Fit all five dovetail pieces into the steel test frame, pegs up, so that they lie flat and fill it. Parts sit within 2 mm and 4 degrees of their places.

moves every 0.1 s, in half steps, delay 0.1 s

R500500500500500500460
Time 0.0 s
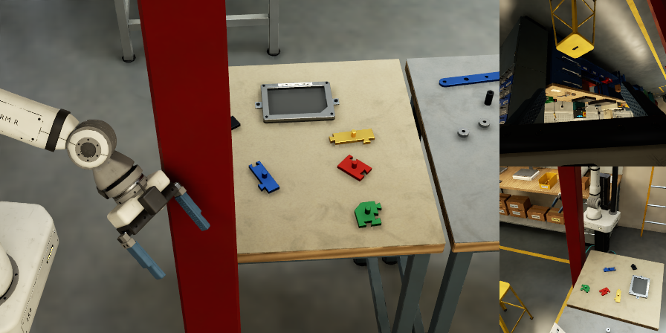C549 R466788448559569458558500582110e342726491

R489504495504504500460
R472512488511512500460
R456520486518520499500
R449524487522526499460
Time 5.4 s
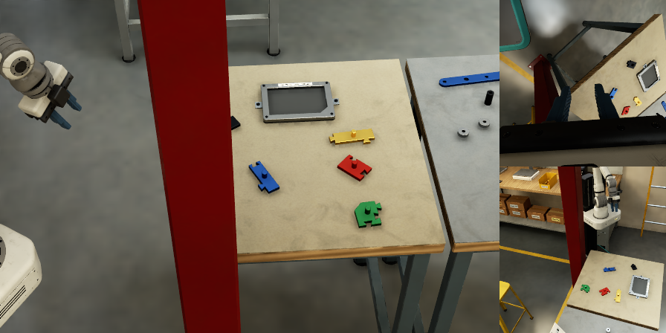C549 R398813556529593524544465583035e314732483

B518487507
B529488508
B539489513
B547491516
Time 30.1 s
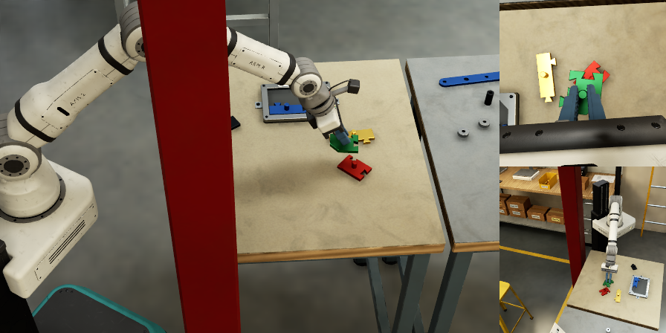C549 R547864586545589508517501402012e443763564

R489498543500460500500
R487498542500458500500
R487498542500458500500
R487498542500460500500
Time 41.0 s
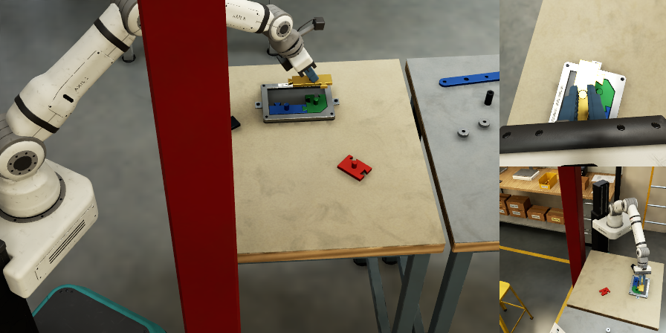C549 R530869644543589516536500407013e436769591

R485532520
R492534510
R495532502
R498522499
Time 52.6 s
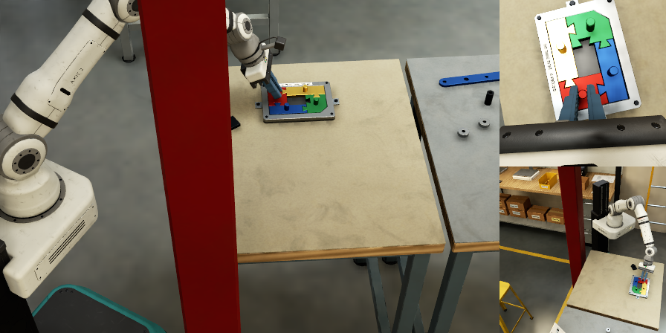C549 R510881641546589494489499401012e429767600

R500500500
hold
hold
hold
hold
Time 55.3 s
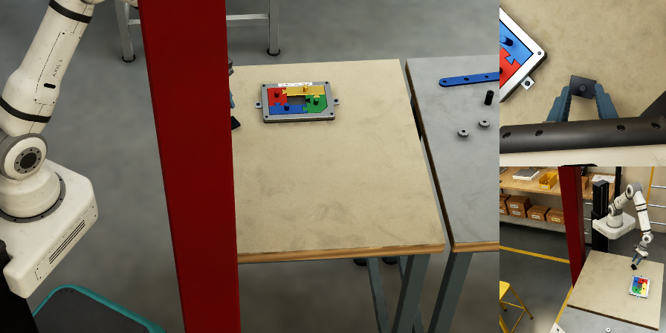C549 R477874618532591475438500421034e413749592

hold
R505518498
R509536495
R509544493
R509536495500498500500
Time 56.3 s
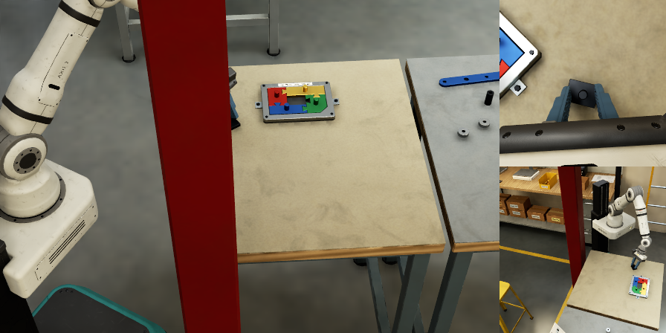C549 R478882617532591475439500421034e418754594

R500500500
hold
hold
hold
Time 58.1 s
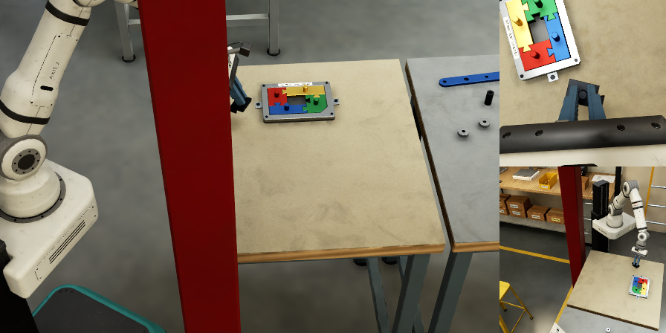C549 R489867622540591498496500400012e413745584

R524490510501460498500
R523490512501460498500
R523492512500458500500
R523492512500458500500
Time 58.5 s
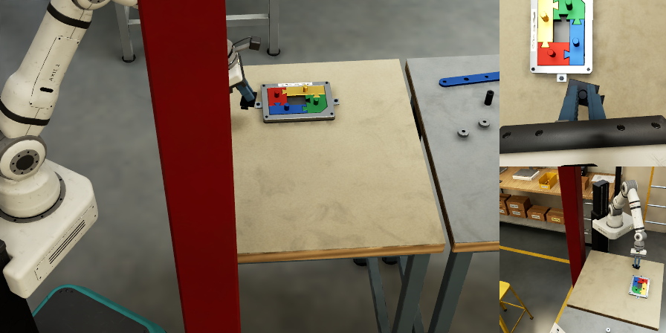C549 R493865624540591509520501402012e415745582

R525494513500458500500
R524494510500460500500
R524496510500460500500
R523496512500458500500
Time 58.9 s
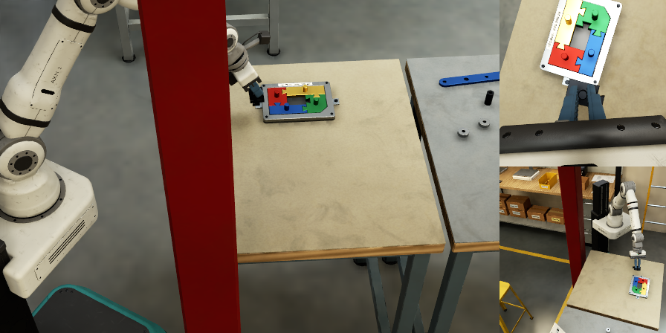C549 R498864627535591520547501412012e419747580

R523496512498458499500
R523496512501458498500
R523498512501458498500
R523498512500458500500
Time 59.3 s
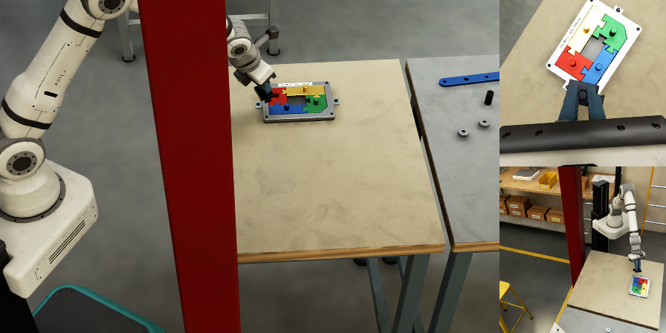C549 R503864629528591530573501431012e424750578

R523500512500458500500
R524500510500458500500
R522500509500458500500
R524500510500460500500
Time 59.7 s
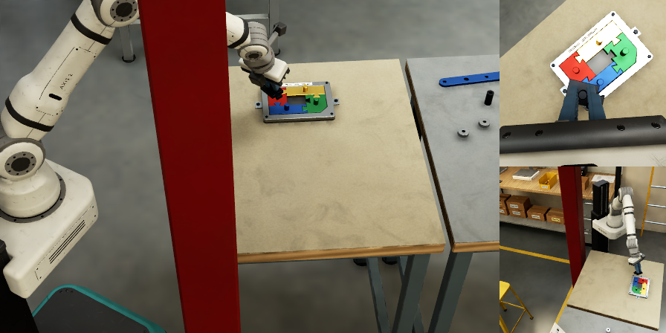C549 R508864632517591537590501455012e430755578

R523502512500460500500
R523504512501460498500
R523504512501460498500
R524506510500460500500
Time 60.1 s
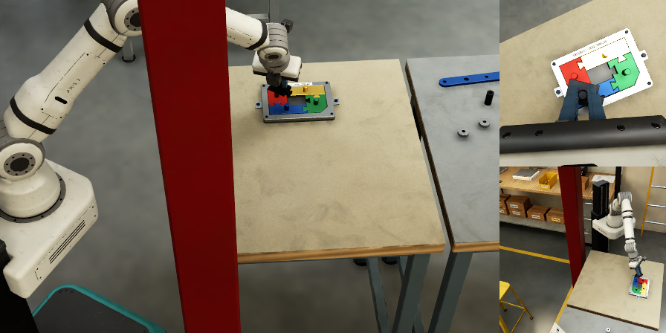C549 R513865634506591541598501482012e437762579

R524508510500458500500
R523510512500458500500
R523512512500460500500
R523516512500462500500
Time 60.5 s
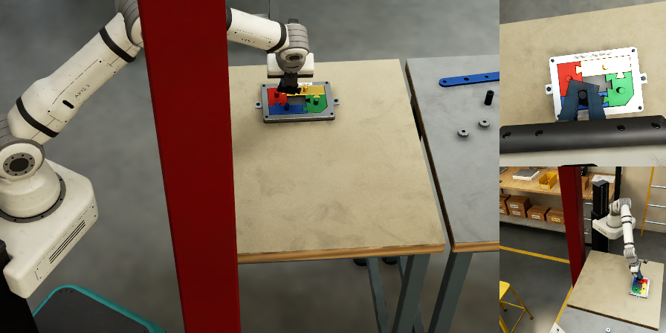C549 R517867636495591541600501508012e444772581

R520524509500464500500
R518532508500468500500
R513538505500478500500
R507538503500488500500
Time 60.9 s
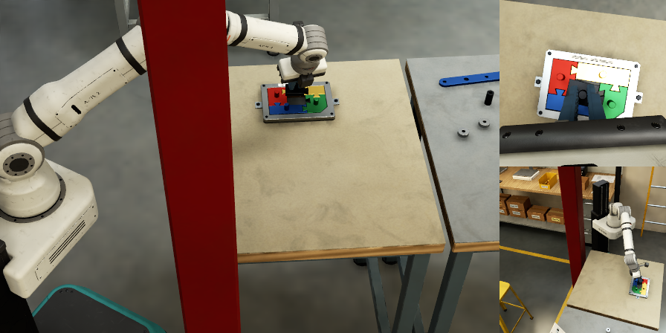C549 R522873638485591538594502533012e451784583

R502524501
hold
hold
hold
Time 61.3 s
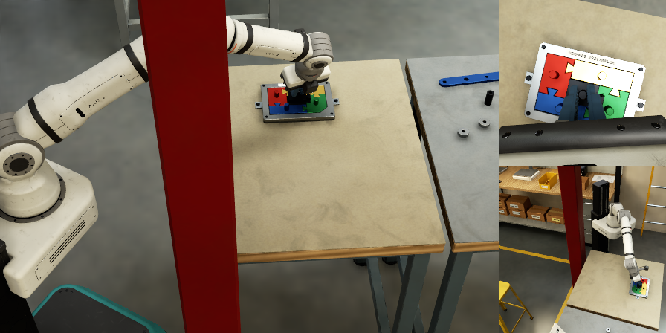C549 R522877638484591538594502535012e452787584

hold
R500500500
R497502501
R497506501
R499508502
R500508500
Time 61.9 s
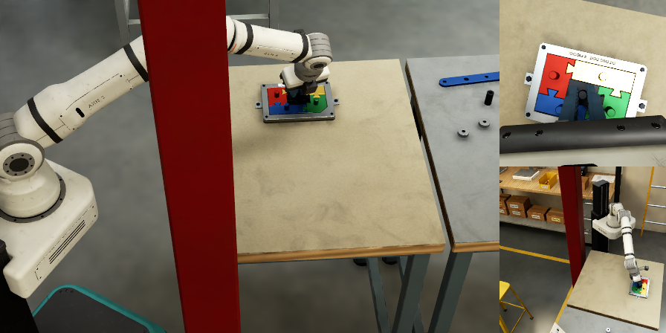C549 R522878639484591538594502535012e452787584

R500508500
R499508497
R501508498
R500510500
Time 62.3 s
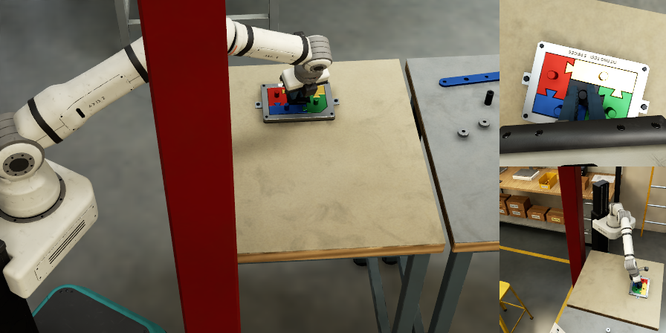C549 R522880639484591538594502535013e452788584

R500508500
R498506499
hold
hold
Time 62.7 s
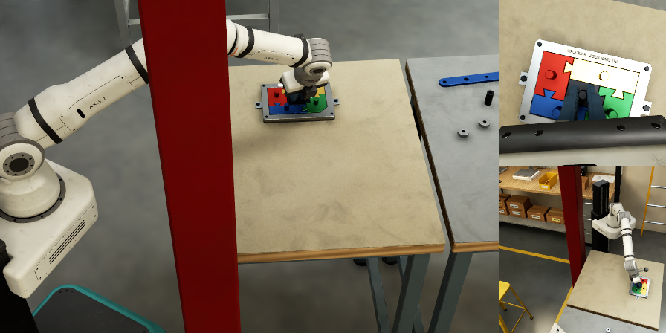C549 R522881639485591538594501535012e452789584

R500500500500500500515
hold
hold
hold
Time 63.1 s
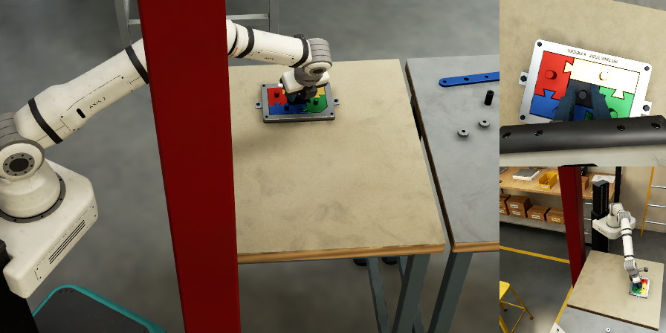C549 R522881639485591538594501535028e452789584

hold
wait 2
R501474498
R502446494500500500533
R505416487
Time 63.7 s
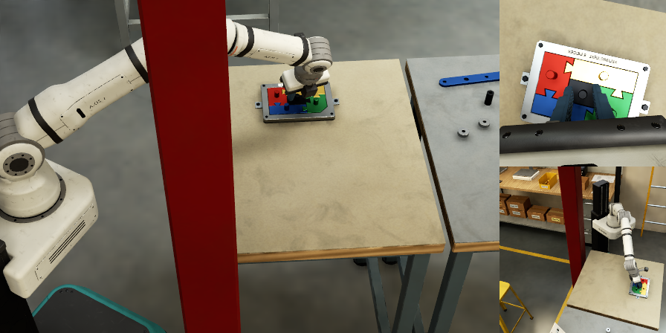C549 R522874638485591538594501535032e451786583

R507404479
R512398472
R511400470
R510416472
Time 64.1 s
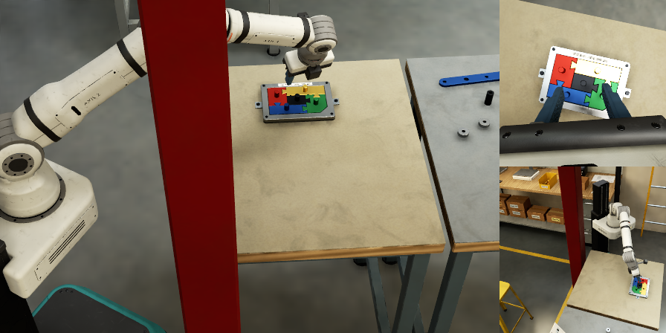C549 R524854633485591538594501535060e449778579

R510438476
R506466485
hold
hold
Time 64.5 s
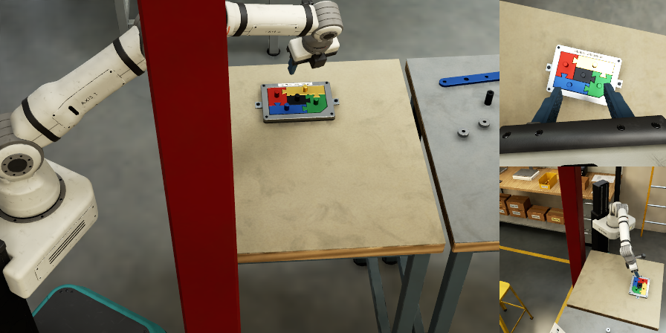C549 R525848630485591538594501535060e448776577

hold
hold
hold
hold
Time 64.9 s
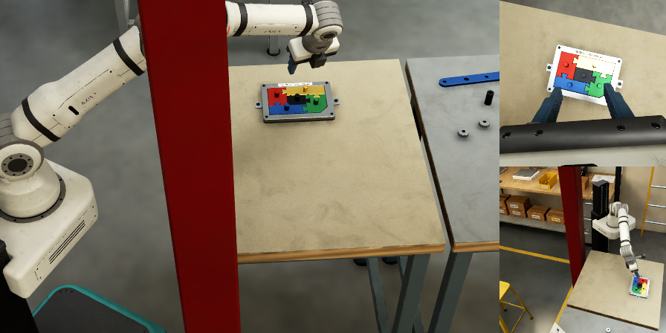C549 R525848630484591538594501535060e448776577

hold
hold
hold
hold
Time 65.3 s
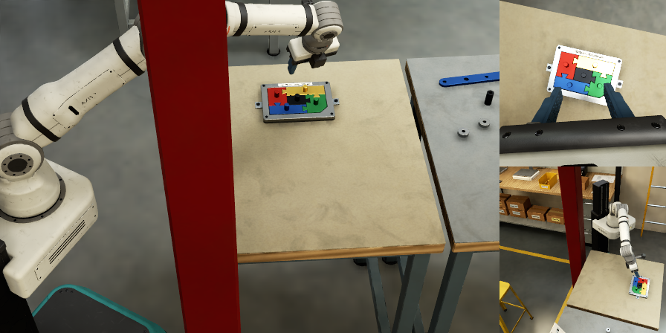C549 R525848630484591538594502535060e448776577

done
